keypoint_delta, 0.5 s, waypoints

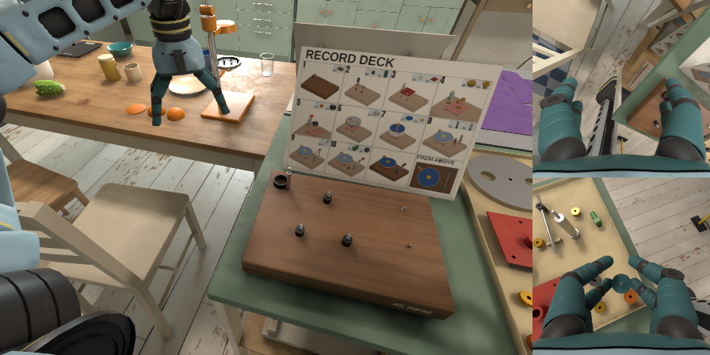R 478 380 89, 51 76 -40, -62 0 -79, 19, tips 19 -18 131, 19 17 131, -19 20 132, -19 -20 132. L -151 278 460, -1 100 0, 95 1 32, 112, tips 19 66 131, 19 -66 131, -19 -66 131, -19 66 131. Base. Camera 493, 0 72 70, 100 0 0

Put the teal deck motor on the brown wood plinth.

R379480555509501603554502578t500500499i500500500m500489496r500512497 L498501501502498498502500500i500500500 B500500500
